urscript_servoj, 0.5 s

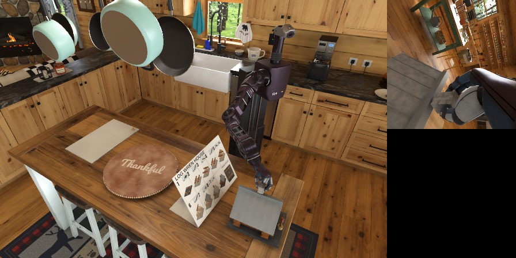R joints 40 56 -22 60 74 -52 -60, 571 -482 1168, 29 -34 -89, 83 55 6, 22, tips 13 23 105, 20 57 105, 5 57 105, -8 36 47, -18 35 43. Torso joints 914. Base. Camera 1117 -1106 2043, -73 37 -58, 46 89 -1
servoj([0.7047, 0.9798, -0.3882, 1.0547, 1.2905, -0.9030, -1.0495])
rq_move(187)
set_thumb([0.013, 0.023, 0.105])
set_index([0.020, 0.057, 0.105])
set_middle([0.005, 0.057, 0.105])
set_ring([-0.008, 0.036, 0.047])
set_little([-0.018, 0.035, 0.043])
set_torso([0.914])
set_base([0.000, 0.000, 0.0000])

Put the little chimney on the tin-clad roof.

servoj([0.6945, 0.9691, -0.3853, 1.0335, 1.3054, -0.8894, -1.0856])
rq_move(233)
set_thumb([0.014, 0.036, 0.101])
set_index([0.019, 0.050, 0.104])
set_middle([0.005, 0.052, 0.104])
set_little([-0.018, 0.034, 0.043])
set_base([0.000, 0.000, 0.0002])
